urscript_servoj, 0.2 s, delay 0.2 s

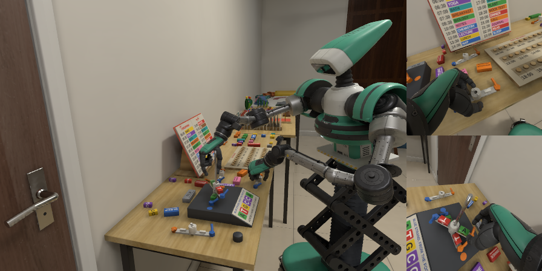R joints 78 15 -65 75 -136 69 -129, 648 39 125, -1 20 -98, 99 12 1, 16, tips 15 25 124, 16 69 125, 6 43 73, -10 40 65, -22 40 58. L joints 50 35 -66 116 46 -54 46, 407 -68 23, -23 -36 -90, -84 55 -1, 24, tips 15 -19 124, 15 -74 126, 6 -43 74, -10 -40 66, -22 -39 59. Torso joints 212. Base. Camera 854 969 519, -18 -95 -25, -98 20 -4
servoj([1.3681, 0.2549, -1.1358, 1.3008, -2.3682, 1.1957, -2.2462]) # right
rq_move(212) # right
set_thumb([0.015, 0.025, 0.124]) # right
set_index([0.016, 0.069, 0.125]) # right
set_middle([0.006, 0.043, 0.073]) # right
set_ring([-0.010, 0.040, 0.065]) # right
set_little([-0.022, 0.040, 0.058]) # right
servoj([0.8768, 0.6194, -1.1588, 2.0183, 0.8054, -0.9436, 0.7978]) # left
rq_move(190) # left
set_thumb([0.015, -0.019, 0.124]) # left
set_index([0.015, -0.074, 0.126]) # left
set_middle([0.006, -0.043, 0.074]) # left
set_ring([-0.010, -0.040, 0.066]) # left
set_little([-0.022, -0.039, 0.059]) # left
set_torso([0.212])
set_base([0.000, 0.000, 0.0000])

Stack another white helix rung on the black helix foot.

servoj([1.3579, 0.3451, -1.1358, 1.4118, -2.3550, 1.2288, -2.2506]) # right
rq_move(211) # right
set_thumb([0.016, 0.025, 0.124]) # right
set_index([0.015, 0.068, 0.125]) # right
set_middle([0.006, 0.044, 0.074]) # right
set_little([-0.022, 0.039, 0.059]) # right
servoj([0.8763, 0.6148, -1.1608, 2.0083, 0.8045, -0.9389, 0.7932]) # left
rq_move(214) # left
set_thumb([0.015, -0.025, 0.124]) # left
set_index([0.015, -0.068, 0.126]) # left
set_middle([0.006, -0.044, 0.074]) # left
set_little([-0.021, -0.039, 0.059]) # left
set_base([0.000, 0.000, 0.0003])
